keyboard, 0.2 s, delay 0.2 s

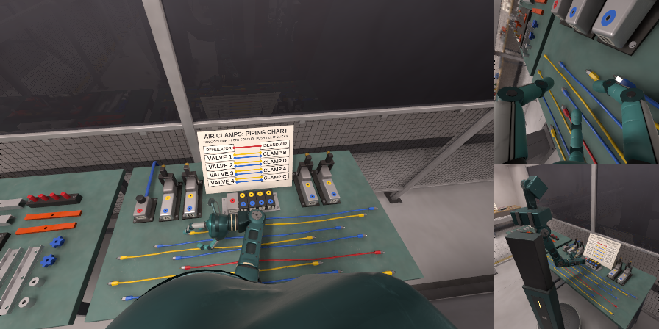R -193 764 270, -79 61 -7, 61 79 5, 67, tips 0 -49 153, 33 19 153, -33 19 153. Base. Head -34 51. Camera 830, 0 78 63, 100 0 0

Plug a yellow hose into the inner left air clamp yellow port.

> x34 thumb 0 8 0 index -3 -2 0 middle 3 -2 0
